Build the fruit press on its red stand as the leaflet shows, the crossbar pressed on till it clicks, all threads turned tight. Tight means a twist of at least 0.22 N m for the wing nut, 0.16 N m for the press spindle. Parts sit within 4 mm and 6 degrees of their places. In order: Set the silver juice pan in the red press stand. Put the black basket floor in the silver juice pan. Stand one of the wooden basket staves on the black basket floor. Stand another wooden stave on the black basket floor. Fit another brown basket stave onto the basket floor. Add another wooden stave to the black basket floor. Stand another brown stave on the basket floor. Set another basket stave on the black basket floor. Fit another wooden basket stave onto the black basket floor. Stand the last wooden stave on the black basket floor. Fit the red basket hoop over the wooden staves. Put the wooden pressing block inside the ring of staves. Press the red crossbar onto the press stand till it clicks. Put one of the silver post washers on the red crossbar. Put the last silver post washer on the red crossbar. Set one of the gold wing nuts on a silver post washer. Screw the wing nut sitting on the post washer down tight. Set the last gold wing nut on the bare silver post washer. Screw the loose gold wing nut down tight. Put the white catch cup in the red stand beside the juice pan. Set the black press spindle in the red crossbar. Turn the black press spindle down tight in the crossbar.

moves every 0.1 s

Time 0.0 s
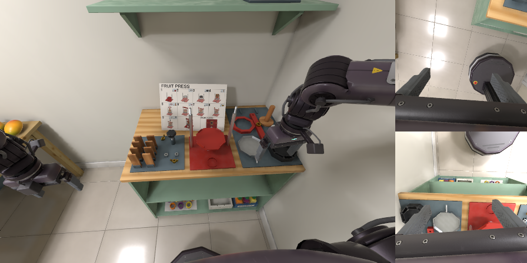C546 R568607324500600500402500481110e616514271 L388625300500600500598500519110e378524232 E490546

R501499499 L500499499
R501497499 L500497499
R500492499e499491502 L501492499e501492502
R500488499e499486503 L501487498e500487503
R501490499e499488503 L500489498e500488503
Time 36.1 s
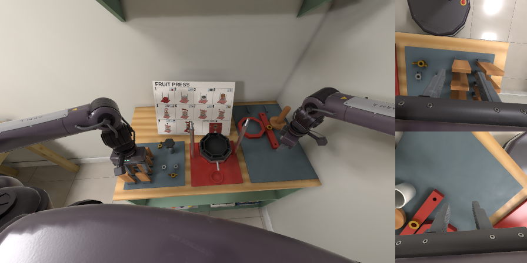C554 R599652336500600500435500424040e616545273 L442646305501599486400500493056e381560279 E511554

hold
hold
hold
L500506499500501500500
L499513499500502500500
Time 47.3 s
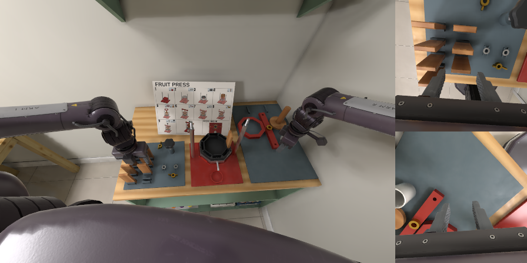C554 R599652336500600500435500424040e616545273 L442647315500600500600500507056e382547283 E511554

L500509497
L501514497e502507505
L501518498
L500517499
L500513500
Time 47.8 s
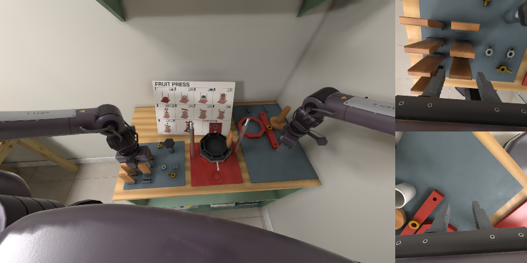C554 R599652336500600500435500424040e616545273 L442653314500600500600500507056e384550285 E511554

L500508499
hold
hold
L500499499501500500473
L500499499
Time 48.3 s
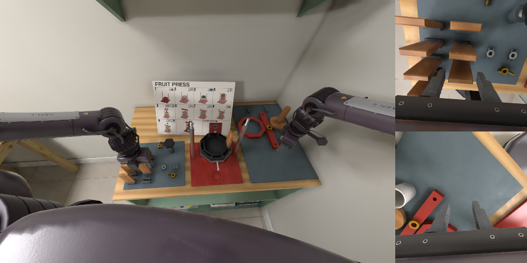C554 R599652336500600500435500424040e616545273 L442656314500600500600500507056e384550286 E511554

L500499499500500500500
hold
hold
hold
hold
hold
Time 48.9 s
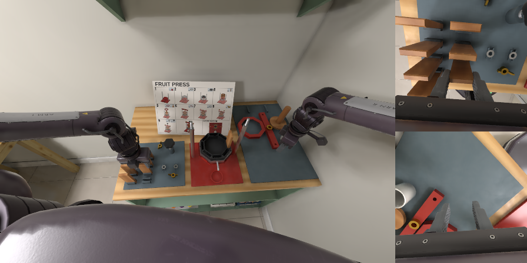C554 R599652336500600500435500424040e616545273 L442656314500600500600500507039e384550286 E511554

L501483498500502500500
L505466498500505500500
L521459499500514500500
L538460499500524500500
L550463499500529501500
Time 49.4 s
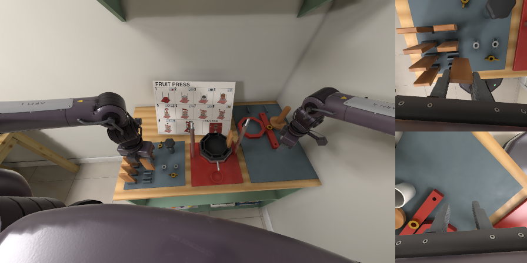C554 R599652337500600500435500424040e617545274 L451640314500600500599500485039e387546289 E511554

L554467499500529500500e541477544
L556471498500529500500e548469542
L556473498500529500500e555464537
L557477499500529500500e557471531
L558482500499529499500e559473523
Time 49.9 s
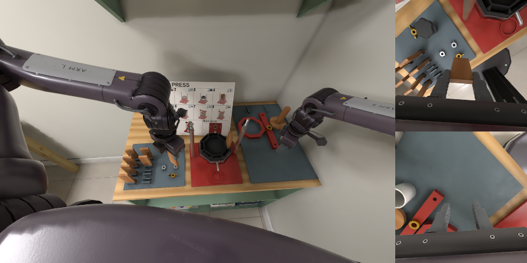C554 R599653336500600500435500424040e616545273 L481625314499600501576501435039e413531310 E511554

L559489503499529499500e562475517
L557495510500529499500e560485513
L545498526501529499500e547494508
L530500542501528499500e533500505
L512502547500525499500e518505504
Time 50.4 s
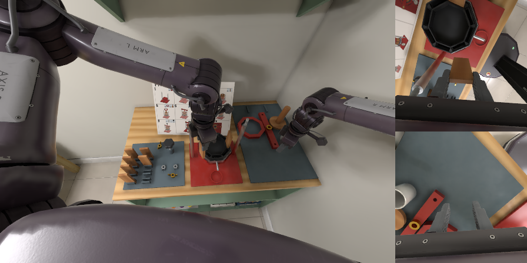C554 R599652336500600500435500424040e615545273 L508622326500600500530500405039e440523317 E511554

L499506541500521500500
L495508526501514500500
L497509510501507500500
L498506501
hold
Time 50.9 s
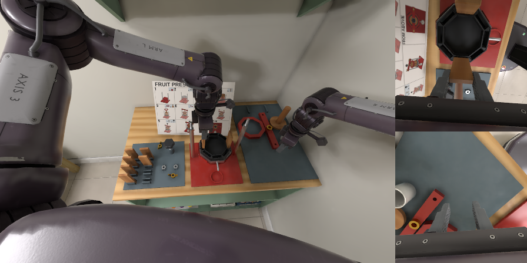C554 R599652336500600500435500424040e616545273 L508626338500600500508500400039e443525317 E511554

L499499499
hold
hold
hold
L497499499
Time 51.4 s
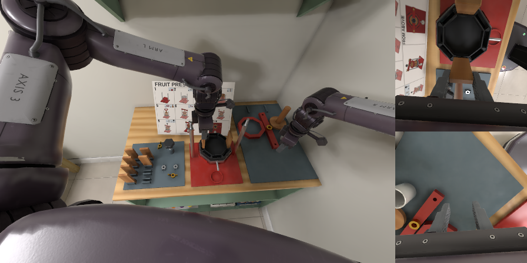C554 R599652336500600500435500424040e616545273 L508626338500600500508500400039e443525317 E511554

hold
hold
hold
L498501499500501500500
L498503500
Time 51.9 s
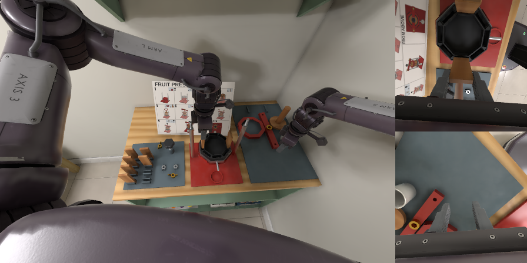C554 R599652336500600500435500424040e616545273 L507627338499600500507500400039e443525317 E511554

L498506499500501501500
L499509499
L499512499
L499514499
L498514499
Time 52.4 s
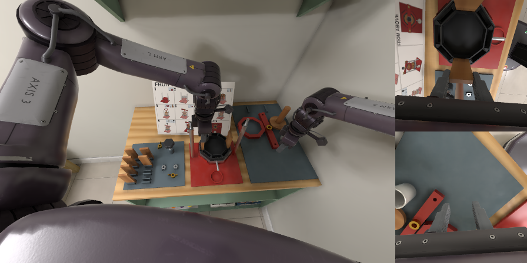C554 R599652336500600500435500424040e616545273 L507633338499600500506500400039e444528319 E511554

L498511499
L498506499
hold
hold
L498500499500500500513
hold
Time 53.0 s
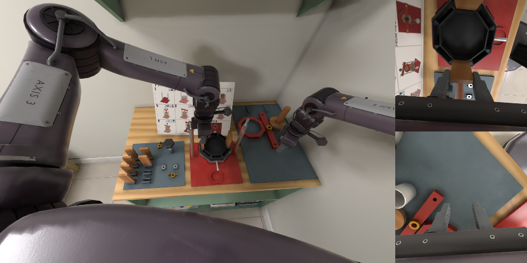C554 R599652336500600500435500424040e616545273 L507635338499600500507500400039e445530319 E511554

hold
hold
hold
hold
hold
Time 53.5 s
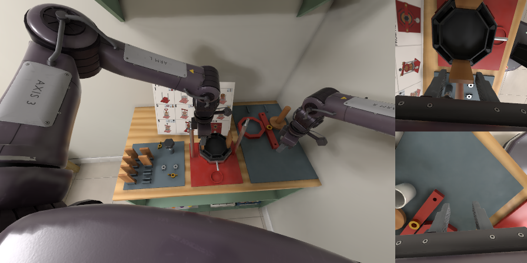C554 R599652336500600500435500424040e616545273 L507636338499600500507500400052e445530319 E511554

hold
hold
L499499499
L499497499
L499483499
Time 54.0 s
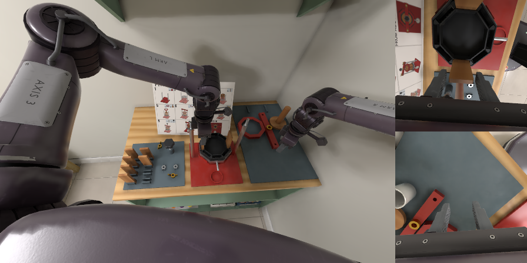C554 R599652336500600500435500424040e616545273 L507634338499600500507500400052e445530319 E511554

L498467498501500499474
L492454497e486475491
L484449496500500498500e477472487
L468460493500500497500e462480485
L453478490500500497500e450492484
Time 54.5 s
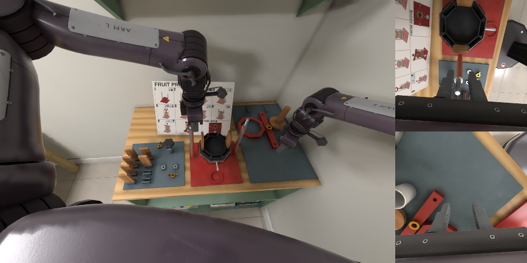C554 R599652336500600500435500424040e615545273 L497612336502600501507501400026e431518313 E511554

L444495489499500498500e445501482
L443507488499500498500e447509480
L444514488500500498500e448515477
L445515488500500498500e450518473
L445515487500500498500e452521468
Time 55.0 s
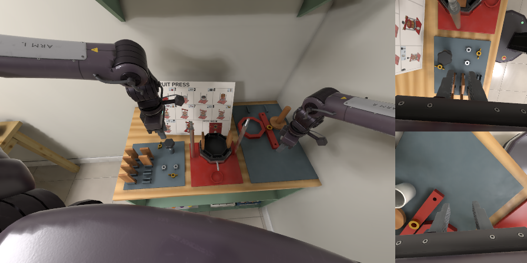C554 R599652336500600500435500424040e616545273 L467617330507600501506500400026e402524300 E511554

L445515487500500498500e454523463
L446519488500500498500e461531463
L450525489500500498500e465539462
L459536490500499498500e475540468
L470545493500499498500e485532479
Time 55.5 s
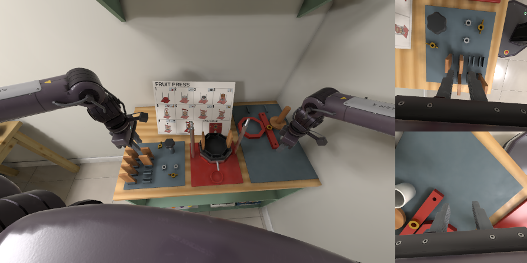C554 R599652337500600500435500424040e617545274 L442633325513599501507500400026e381543278 E511554

L484545495500500498500e495520493
L496539498e500511505
L501523499
L502507499
hold
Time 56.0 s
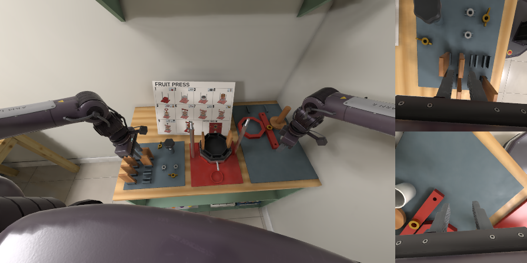C554 R599652336500600500435500424040e616545273 L439647324514599501507500400026e379549277 E511554

hold
hold
hold
L501499499
L502499499
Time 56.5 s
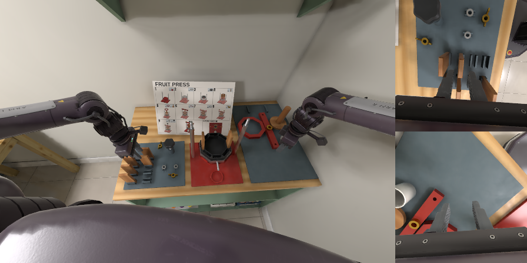C554 R599652336500600500435500424040e616545273 L439646324514599501507500400026e379549277 E511554

L502499499
hold
hold
L501506499
L501513499
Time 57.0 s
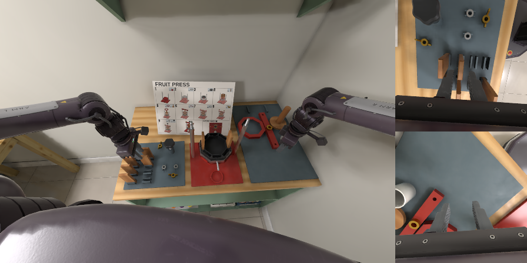C554 R599652336500600500435500424040e616545274 L440649324514599501507500400026e380549278 E511554

L501517499
L502517500
L502514500
L501510499
L501505499
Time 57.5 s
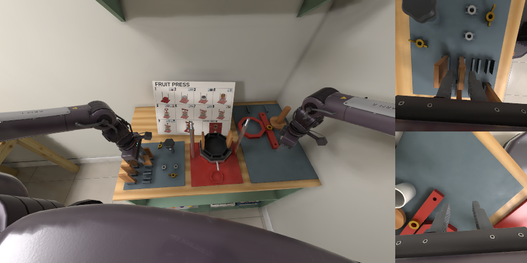C554 R599652336500600500435500424040e616545273 L441656324514599501507500400026e382550281 E511554

hold
hold
L500499499501501500474
hold
L500499499500500500500
hold
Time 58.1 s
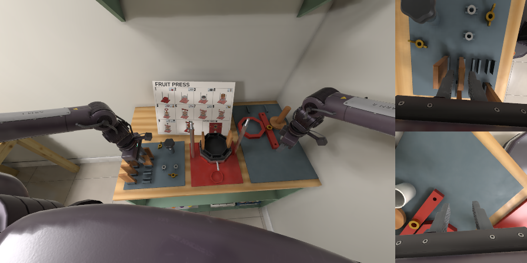C554 R599652336500600500435500424040e616545273 L441656324514599501506500400026e382550282 E511554

hold
hold
hold
hold
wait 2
L500483498
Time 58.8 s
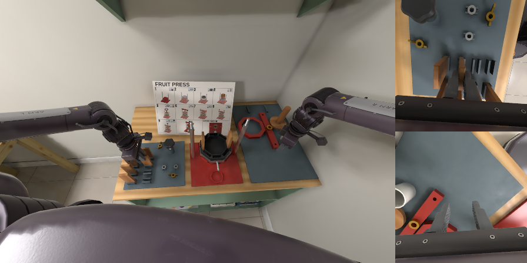C554 R599652336500600500435500424040e616545273 L441656324514599501506500400009e382550282 E511554

L500466498
L501453499
L502445499
L506442502
L513445506
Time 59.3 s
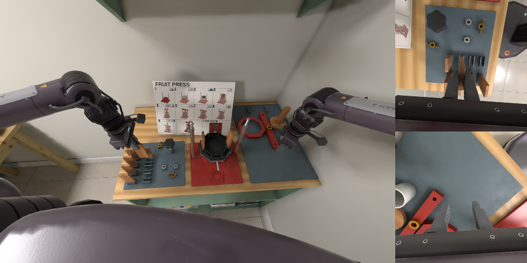C554 R599652337500600500435500424040e616545274 L442628325514599502506501400009e379547275 E511554

L525453513e514481527
L537463520e523472539
L546477525e531471545
L550489526e537476545
L552496526e542481543
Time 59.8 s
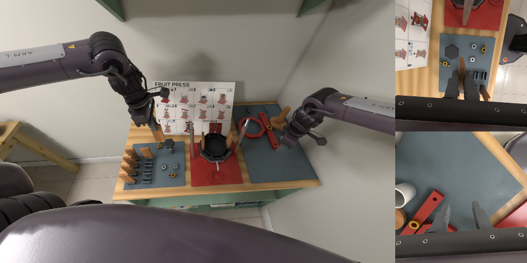C554 R599652336500600500435500424040e616545273 L465614338513599501506500400009e392535294 E511554

L551499526
L552500525
L553501523
L554505518
L555508512e552502523
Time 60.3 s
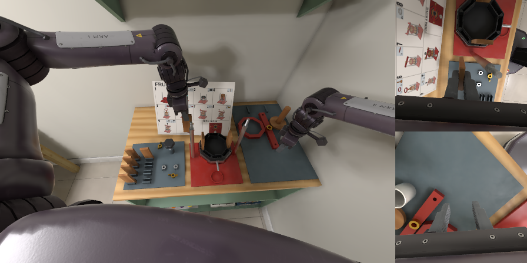C554 R599652336500600500435500424040e616545273 L494616350514599500506500400009e418531313 E511554

L555512502501499499500e550505518
L553516493e547510514
L550519489e547513511
L544518491e544511507
L527511501e532509504
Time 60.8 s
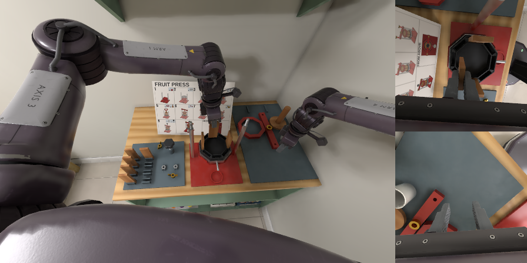C554 R599652336500600500435500424040e616545273 L521626348514599501507500400009e443535320 E511554

L508504511e515504501
L498500514e508501500
L496499512e506502500
L498498506
L499499501
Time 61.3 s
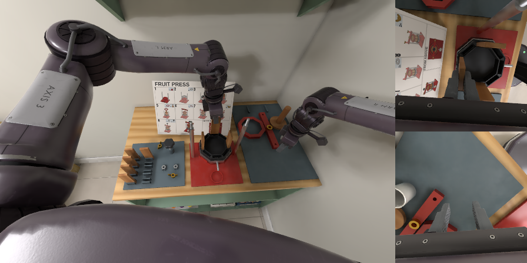C554 R599652336500600500435500424040e616545273 L522626354514599501507500400009e448536320 E511554

hold
hold
hold
hold
L497500499
L496500499
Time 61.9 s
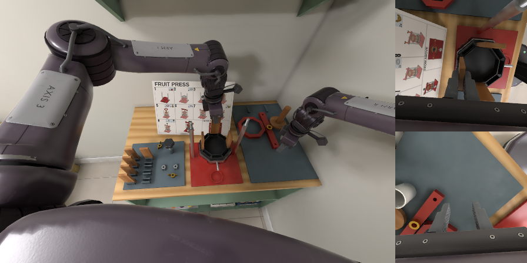C554 R599652336500600500435500424040e616545273 L522626354514599501507500400009e447536320 E511554

hold
hold
L499499498
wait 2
L499501499500501501500
L499504499
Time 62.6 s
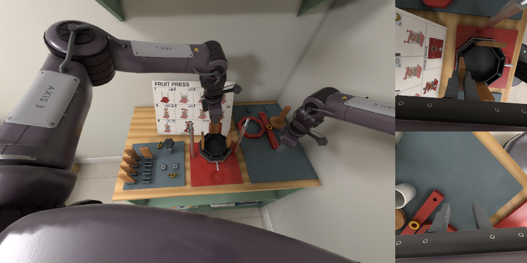C554 R599652336500600500435500424040e616545273 L521626354514599501506500400009e448536320 E511554

L499507498
L498510499
L498513499
L498514499
L498513498
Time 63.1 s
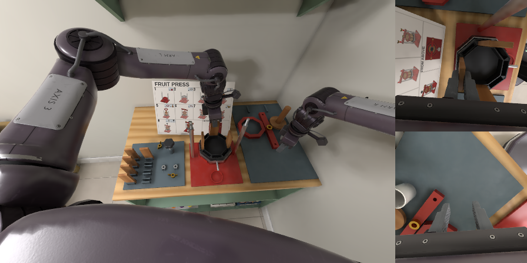C554 R599652336500600500435500424040e616545273 L521632354513599501506500400009e449539321 E511554

L499509498
hold
hold
L498499499
hold
L498499499500500500513
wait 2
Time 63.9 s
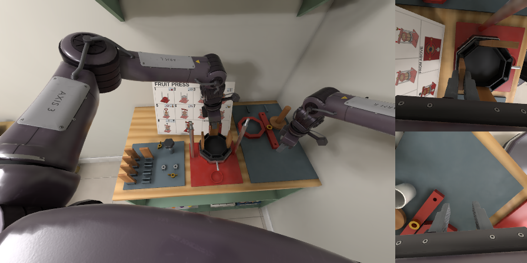C554 R599652336500600500435500424040e616545273 L521635354513599501506500400009e449541321 E511554

hold
hold
hold
hold
hold
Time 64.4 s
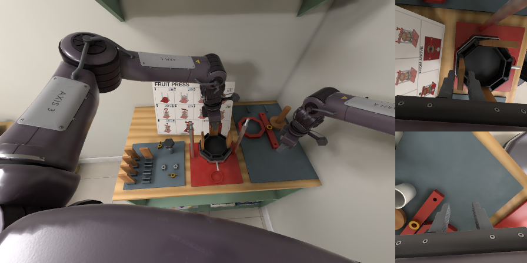C554 R599652336500600500435500424040e616545273 L521635354513599501506500400022e449541321 E511554

L497483498
L492467498500500500504
L481458499500500501500
L469460499500500502500e480477495
L456474499500500502500e469482493
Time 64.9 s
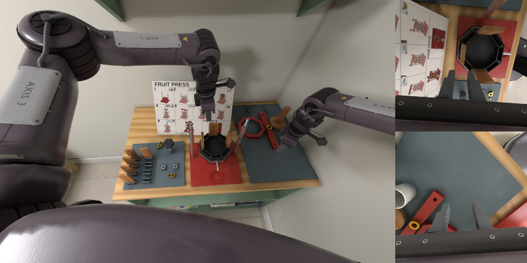C554 R599652336500600500435500424040e616545273 L514619354512599502506501400022e441532319 E511554

L446491498499500502500
L442505495499500502500
L444512491500500502500
L446517486500500503500
L448519483499500503500e465506486
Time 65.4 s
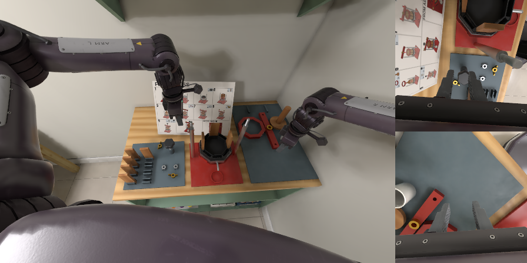C554 R599652336500600500435500424040e616545273 L482623349507600501506500400026e417532313 E511554

L450521482499500502500e467507484
L450522481500500502500
L450523480500499503500
L450523481500499503500
L451524481500500502500
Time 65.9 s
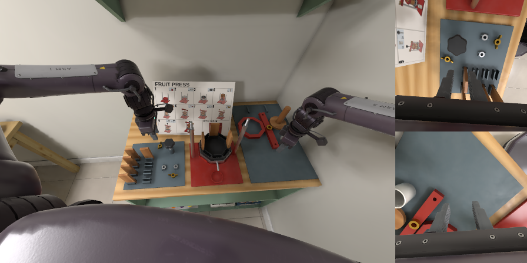C554 R599652336500600500435500424040e616545273 L454636340503600501507500400026e397538301 E511554

L454525482500500502500
L463525485500500502500
L474523489499500502500
L487513495
L497504498500500501500
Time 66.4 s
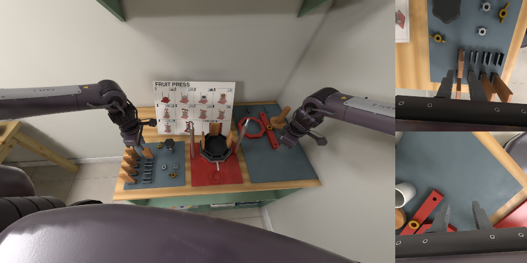C554 R599652336500600500435500424040e616545273 L440646334501600499507499400026e388544292 E511554

hold
hold
hold
hold
hold
L502499499
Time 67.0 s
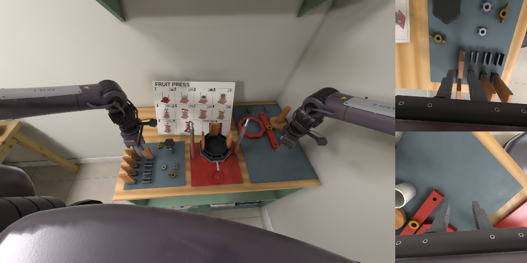C554 R599652336500600500435500424040e616545273 L440646334500600500507500400026e388544292 E511554

hold
hold
hold
L499506499
L499513499
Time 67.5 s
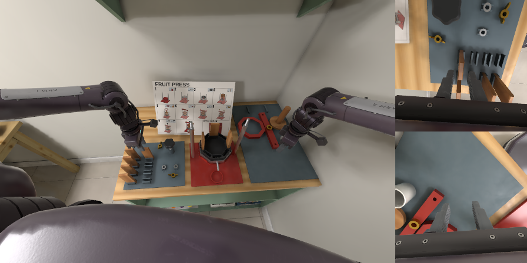C554 R599652336500600500435500424040e616545273 L440648334500600500507500400026e389545292 E511554

L500517499
L500517499e504511506
L500514499e501512503
L499510498e502508503
L499505498e502503504
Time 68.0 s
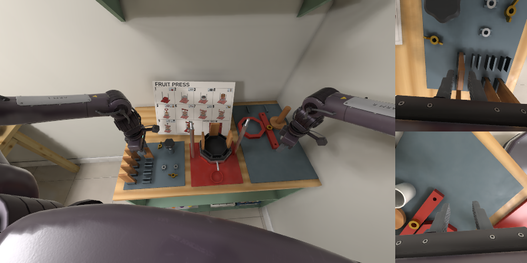C554 R599652336500600500435500424040e616545273 L440656334500600500507500400026e390549294 E511554

L500501499e502501502
Le502500502
L500499499500500500474
hold
hold
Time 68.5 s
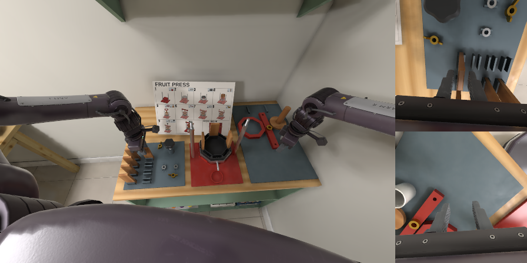C554 R599652336500600500435500424040e616545273 L440656334500600500507500400025e390549294 E511554

hold
hold
hold
hold
hold
L502482498500501500500
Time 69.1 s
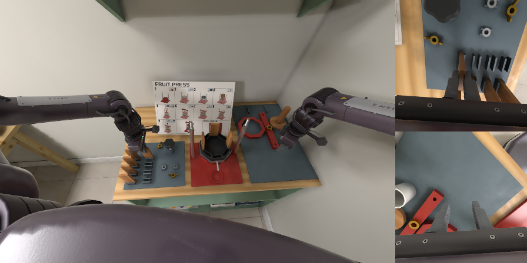C554 R599652336500600500435500424040e616545273 L440656334500600500507500400009e390549294 E511554

L506465496500502500500
L521461488500506500500
L539465480500511500500
L549470477500512501500
L552474475500512500500e527487527
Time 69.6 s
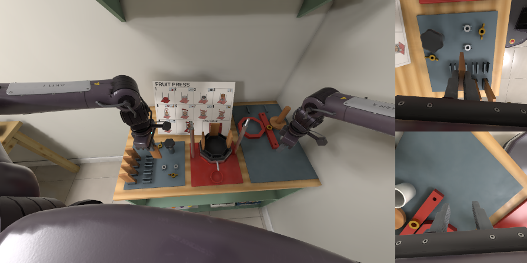C554 R599652336500600500435500424040e616545273 L458637326500600500491500400009e393544297 E511554

L554476475500513500500e534478530
L554478476500513500500e543471531
L555481479499512500500e551472530
L557485483499512500500e555479527
L559490491500512499500e558489523
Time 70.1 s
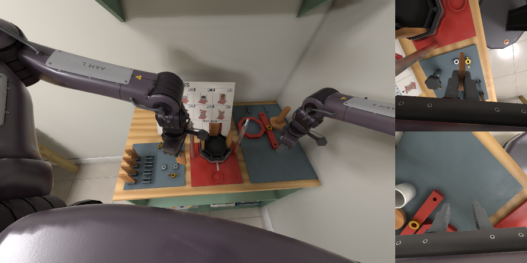C554 R599652336500600500435500424040e616545273 L488627315499600500467500406009e417531313 E511554

L560494500500512499500e558496519
L558497513500512499500e557497513
L553499525500513499500
L545499537500513499500
L538499545501512499500
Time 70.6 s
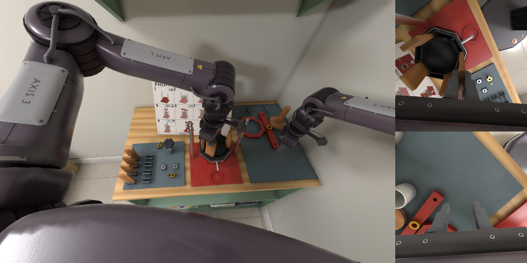C554 R599652336500600500435500424040e615545273 L517626328500600499446499416009e446529319 E511554

L533499549501512499500
L529499548501511500500
L522499537501507500500
L515499524501504499500
L509499515
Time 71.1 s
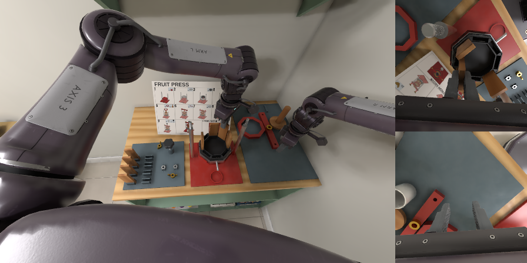C554 R599652336500600500435500424040e615545273 L531626348500600500434500425009e465532317 E511554

L506499510
hold
L499500500
hold
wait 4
L497499499
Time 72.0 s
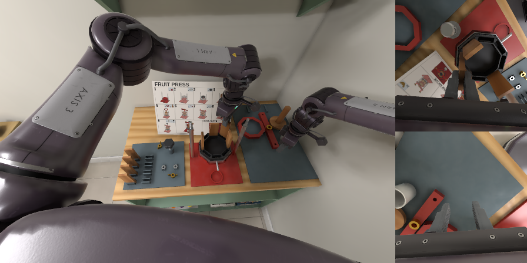C554 R599652336500600500435500424040e615545273 L533626350501600500434500425009e469533317 E511554

hold
hold
hold
L498501498
L497503499
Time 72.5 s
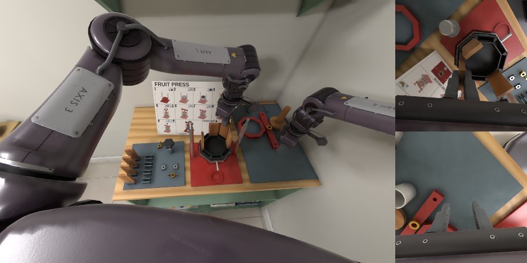C554 R599652336500600500435500424040e615545273 L532626350501600500434500425009e468533317 E511554

L497506499e507502499
L498509499
L499512499500500500500
L498514499
L499513499
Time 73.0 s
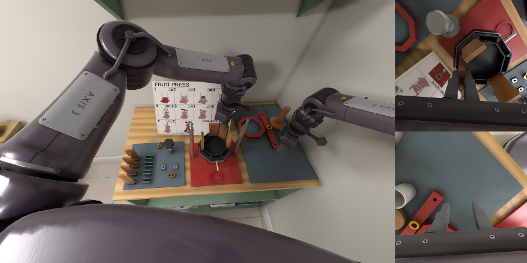C554 R599652336500600500435500424040e615545273 L532632351500600500434500425009e469535317 E511554

L499511498
L498505498
hold
L498499499
hold
L498499499500500500513
